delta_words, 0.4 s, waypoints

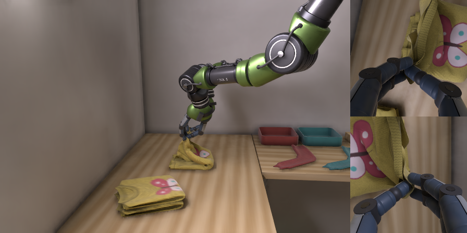R 50 342 1244, -55 82 -14, -84 -53 13, 0, tips 0 -5 145, 12 7 147, -12 7 145. L 36 336 1121, -38 86 34, 92 39 5, 0, tips 0 3 144, 12 -3 147, -12 -9 147. Base. Camera 467, -1 23 97, 100 3 0

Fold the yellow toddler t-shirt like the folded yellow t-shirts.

R left 11 down 12 away 2 tipaway 0t500528481i500475486m500480490 L left 12 down 13 tipright 1t500473481i500524486m500525486 B500500500
